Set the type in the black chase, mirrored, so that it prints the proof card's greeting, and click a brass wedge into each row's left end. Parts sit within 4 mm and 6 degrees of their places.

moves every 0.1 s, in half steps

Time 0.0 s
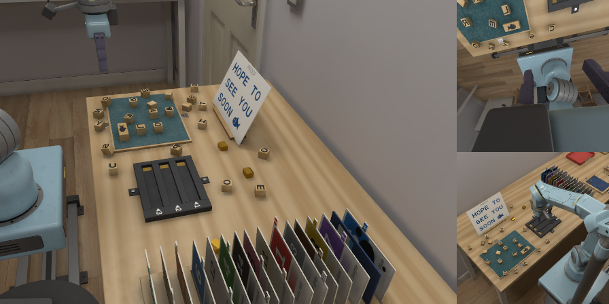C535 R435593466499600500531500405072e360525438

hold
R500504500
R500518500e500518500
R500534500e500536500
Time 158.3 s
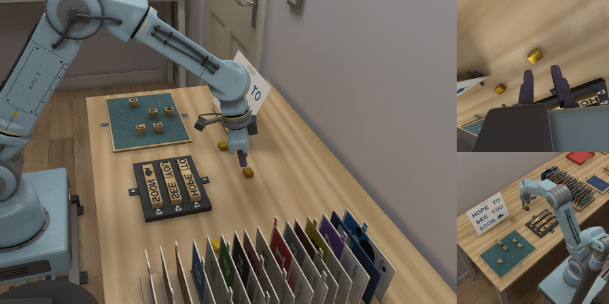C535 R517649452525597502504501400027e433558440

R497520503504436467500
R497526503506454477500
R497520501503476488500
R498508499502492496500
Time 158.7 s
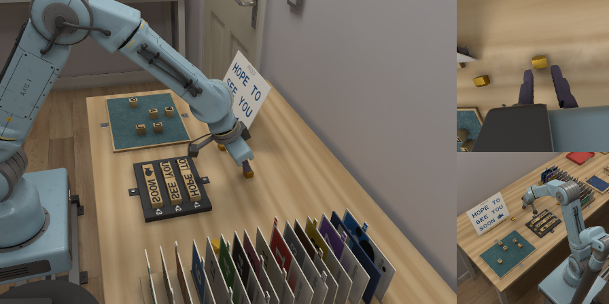C535 R516654452538591516539500408027e432557430

hold
hold
hold
R504514502
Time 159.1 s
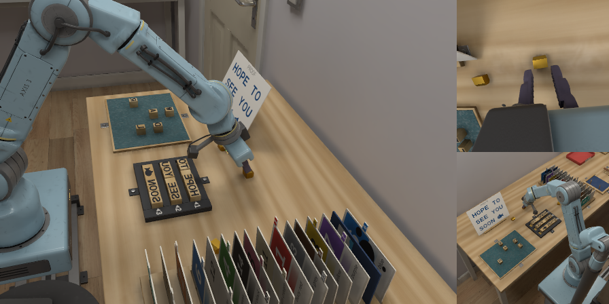C535 R516654452539591517540500408027e432557430

R507526503
R505528502
R501520498
R501516498
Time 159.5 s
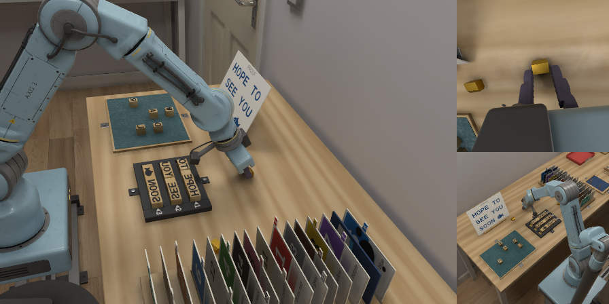C535 R517659453538591517540500408027e436559430

R500508500
R499502502
hold
hold
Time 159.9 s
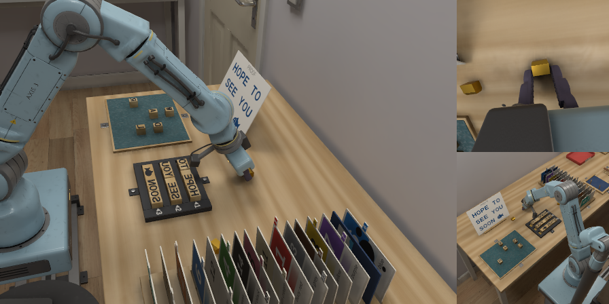C535 R517660453538591517540500408027e436559430

hold
R500500500500500500488
hold
hold
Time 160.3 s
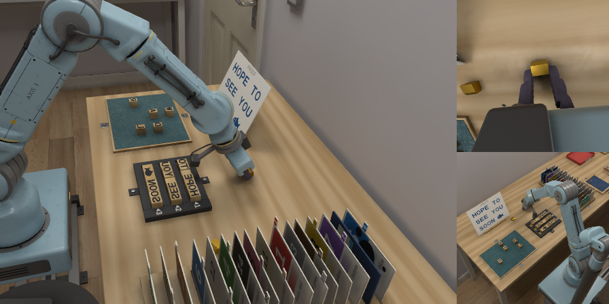C535 R517660453539591517540500408024e436559430

hold
hold
hold
R500490500
R500472500
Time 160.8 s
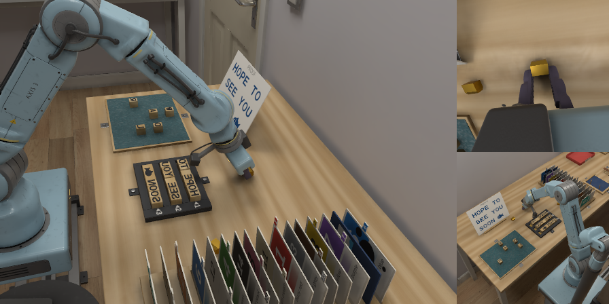C535 R517660453538591517540500408023e436559430

R493450501496492505500
R479434502490480517500
R466438502481468531500
R455460502474456539500
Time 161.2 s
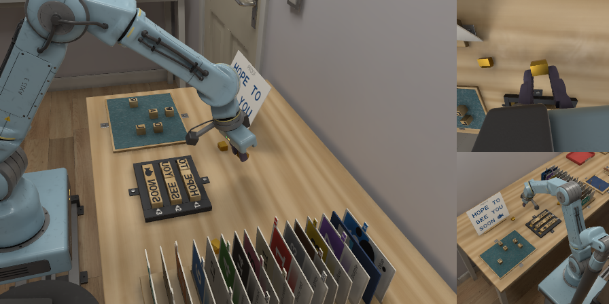C535 R512646453520597513556499417023e431556430

R450478504467450542500
R444490503456444544500
R437500504447436544500
R432502504438432540500
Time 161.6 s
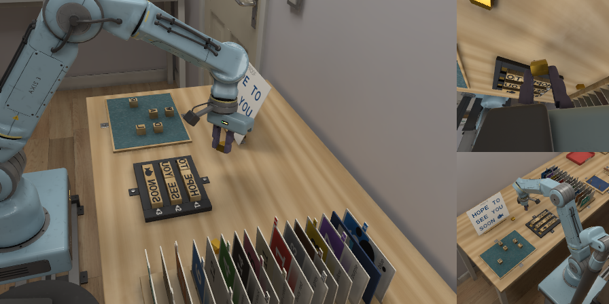C535 R500644454492599486583499445023e434558437

R432502504433432531500
R429504505426430523500
R430504503424432513500
R433506502426434503500
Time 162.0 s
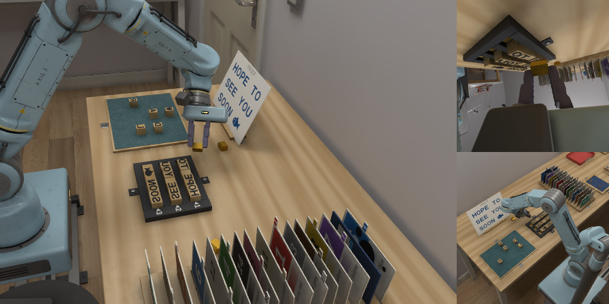C535 R484644455500570429600499499023e430559452

R435512503430434494500
R452520504449450492500
R472524503469472495500
R488520501486488498500
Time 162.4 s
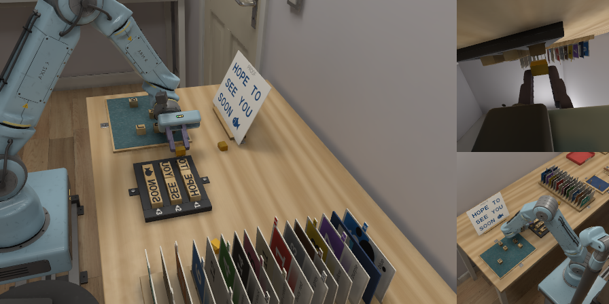C535 R475648456528543414595500531023e424560464

R496508500496496498500
hold
hold
hold
R503510499
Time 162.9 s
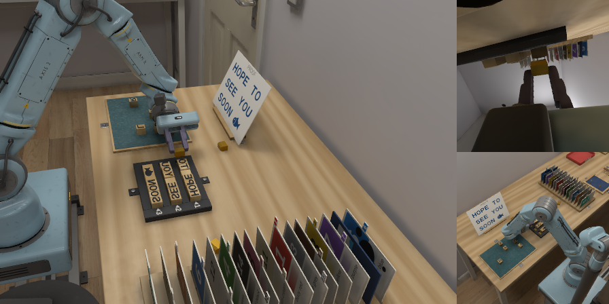C535 R475649456529543414595500532023e424561465

R504522500499498502500
R504526500
R500522500
R500518500
